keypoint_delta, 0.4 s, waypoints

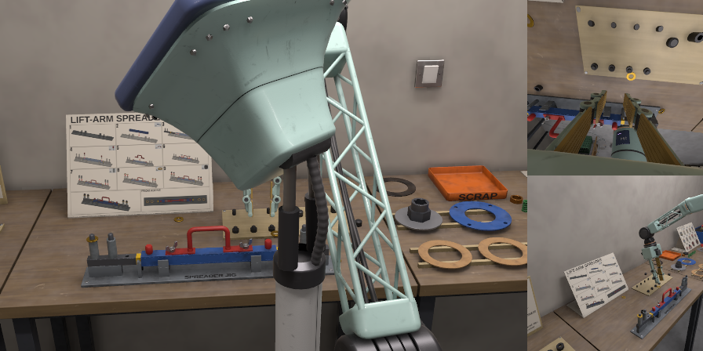R -9 773 1455, -1 92 -38, 100 2 2, 44. Base. Camera 869, 0 42 91, 100 0 0

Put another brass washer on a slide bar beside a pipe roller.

R536539517509502499509499506 B500500500
